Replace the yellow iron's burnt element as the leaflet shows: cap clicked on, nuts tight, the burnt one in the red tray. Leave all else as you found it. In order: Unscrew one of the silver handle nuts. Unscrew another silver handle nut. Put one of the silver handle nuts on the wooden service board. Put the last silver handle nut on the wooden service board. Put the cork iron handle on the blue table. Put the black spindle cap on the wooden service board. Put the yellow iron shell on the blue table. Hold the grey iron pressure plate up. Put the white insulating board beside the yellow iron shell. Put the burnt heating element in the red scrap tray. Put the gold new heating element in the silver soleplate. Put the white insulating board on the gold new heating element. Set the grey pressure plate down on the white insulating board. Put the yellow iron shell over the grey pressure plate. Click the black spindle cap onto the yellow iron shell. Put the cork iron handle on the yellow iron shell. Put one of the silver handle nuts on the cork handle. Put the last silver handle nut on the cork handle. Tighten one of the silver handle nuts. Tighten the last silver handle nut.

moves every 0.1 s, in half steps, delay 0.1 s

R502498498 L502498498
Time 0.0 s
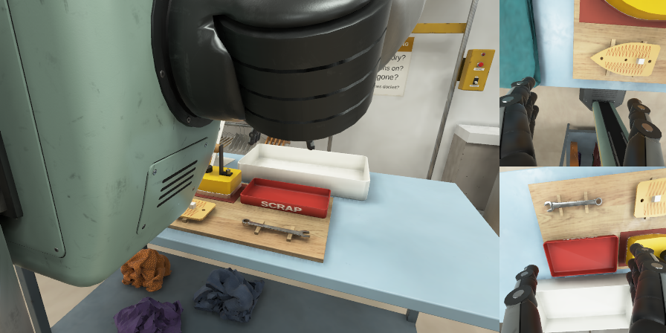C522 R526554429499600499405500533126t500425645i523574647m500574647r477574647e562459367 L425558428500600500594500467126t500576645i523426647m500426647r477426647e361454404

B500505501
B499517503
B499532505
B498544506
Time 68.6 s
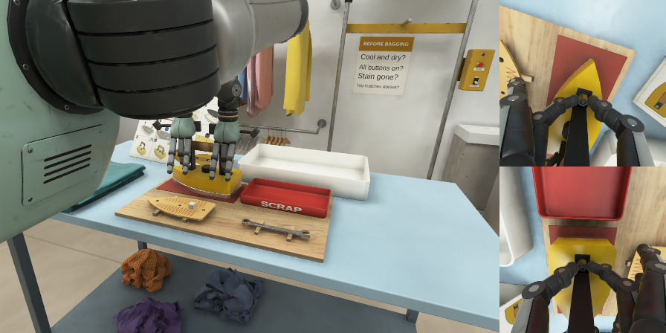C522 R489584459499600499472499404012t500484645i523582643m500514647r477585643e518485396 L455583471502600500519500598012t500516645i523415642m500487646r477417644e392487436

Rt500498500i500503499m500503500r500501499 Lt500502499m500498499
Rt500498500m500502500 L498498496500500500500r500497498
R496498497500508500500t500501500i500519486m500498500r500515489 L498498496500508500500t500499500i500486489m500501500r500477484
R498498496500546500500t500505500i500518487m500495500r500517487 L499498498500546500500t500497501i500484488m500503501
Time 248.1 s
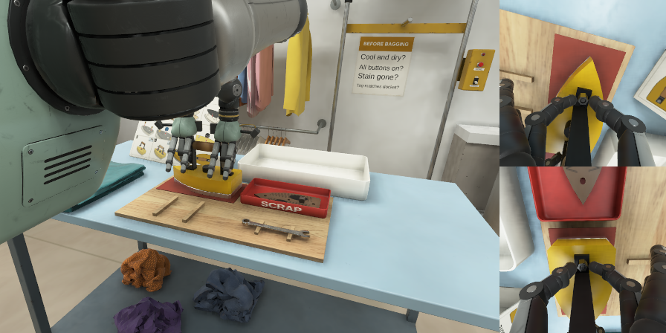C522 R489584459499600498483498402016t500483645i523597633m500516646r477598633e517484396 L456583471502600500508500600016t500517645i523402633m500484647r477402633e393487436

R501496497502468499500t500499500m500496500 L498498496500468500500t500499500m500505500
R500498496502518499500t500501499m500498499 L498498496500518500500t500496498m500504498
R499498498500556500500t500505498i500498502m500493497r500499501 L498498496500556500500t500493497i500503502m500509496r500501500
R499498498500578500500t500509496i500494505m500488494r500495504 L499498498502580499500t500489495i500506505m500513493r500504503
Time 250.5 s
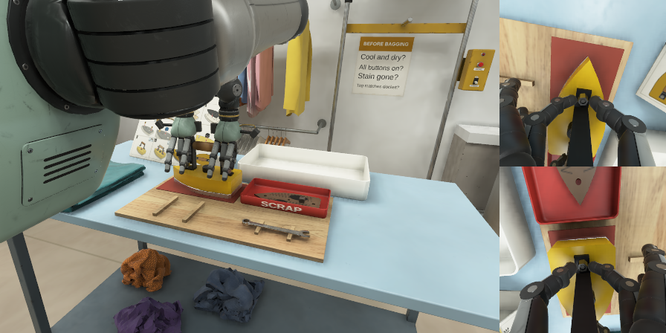C522 R490584459499600499469499405016t500482645i523586641m500516646r477588640e518485396 L456583471502600500523500597018t500519645i523411639m500483646r477412641e394486435

R499498498500474500500t500504500i500516488m500498501r500514489 L499498498500474500500t500496500i500488491m500502501r500486489
R499498498500430500500t500505500m500496501 L499498498500430500500t500495500i500491493m500504501
R496498497500420500500t500505500i500507494m500496500 L499500498500422500500t500495500m500504500
R498498496500448500500t500501500m500498500 L497500499500448500500t500495500m500505500
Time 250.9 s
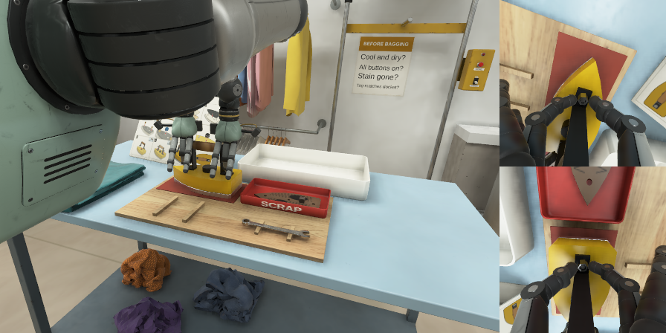C522 R490584459499600499492499400013t500484645i523600632m500515647r477600632e517484396 L456583471502600500499500600015t500517645i523400631m500484647r477402633e393488436

R501498497500494500500t500504498i500499500m500494497r500500501 L498498496500492500500t500501500m500506500
R501498497500540500500t500507497i500496503m500489495r500496503 L498498496500540500500t500498499m500505498
R499498498502570499500t500510495i500494505m500485493r500494505e502518504 L498498496500570500500t500494497i500504503m500510495r500502501
R499498498502586499500t500509496i500494505m500486494r500494505 L499498498500586500500t500489495i500506505m500514493r500505505
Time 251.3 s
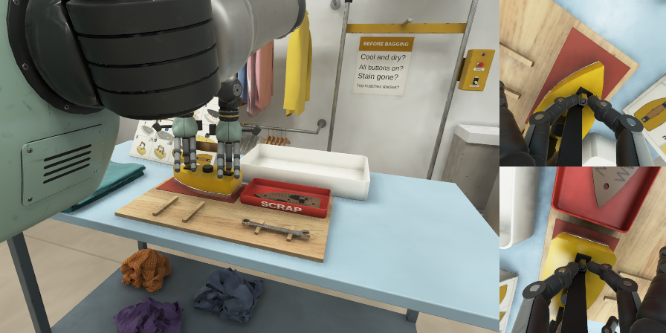C522 R489584459500600498501498400010t500485645i523600631m500513646r477601630e517483396 L456583471502600500490500600011t500516645i523398629m500487648r477398630e393489436

R498498496500596500500t500510496i500494505r500494505 L499498498502596499500i500506505r500506505
R498498496500606500500t500509497i500494505r500494505 L499496498502606499500t500490496i500506505r500506505e517472489
R498498496500584500500i500493505r500493505 L498496496502584499500i500506505r500506505
R498496496500540500500i500493504r500493504 L498496496502540499500i500507505r500507505
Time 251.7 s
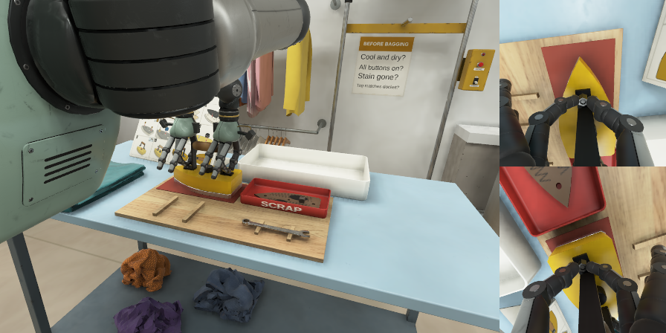C522 R490584459499600499435499424009t500486644i523594636m500512646r477594636e519488396 L456584471502600499557500582008t500514644i523404634m500488646r477403634e394483435

Ri500495503r500493504 Li500507504r500507505
Rt500509496i500495503r500493504 L499496498500500500500i500507504r500505503
R498498496i500493504r500493504 Li500507504r500504503
Ri500494503r500493504 Li500507504r500503502
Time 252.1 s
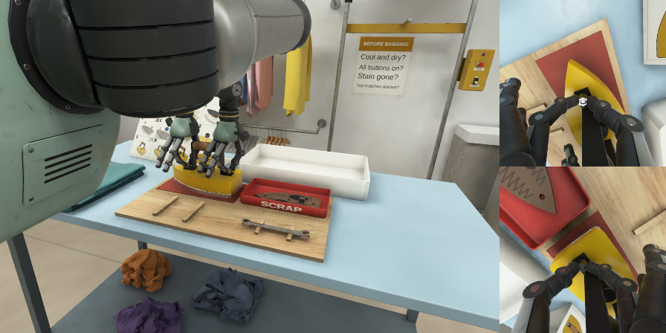C522 R490584459499600499423498436009t500486645i523587641m500512646r477586641e520489396 L456583471502600499571499570008t500514644i523412640m500488646r477411640e395482434

R498498496500492500500t500505498i500499500m500493497r500498501 L498496496500492500500t500495498i500502501m500507497r500501501
R498498496500478500500t500500501i500505497m500499500r500504498 L498498496500476500500t500501500i500497498m500501500r500499499
R498498496502450499500t500499500m500501500r500505497 L499498498500450500500i500495497m500499500
R498498496500416500500t500499500e484480504 L499496498500416500500t500501500r500498499
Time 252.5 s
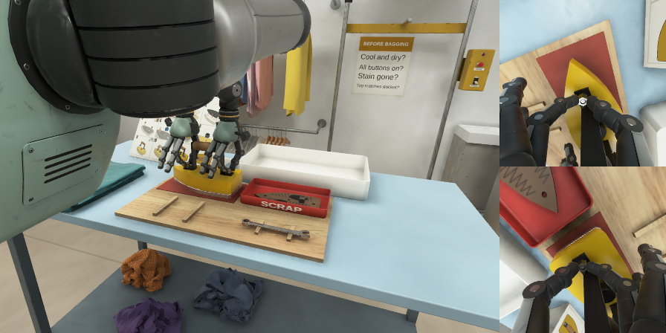C522 R490584459499600499428498431009t500485645i523583642m500513646r477582643e520489396 L456584471502600499565499576009t500515644i523416642m500488646r477412641e395482434

R499498498500420500500m500501500 L498498496500420500500t500501500m500499500r500498499
R499498498500460500500t500499499m500502500 L496500497500460500500t500502500r500498499
R501498497500490500500t500498499m500503499 L497498499500490500500t500502500m500498500r500496497
Lt500502499m500498499r500498498
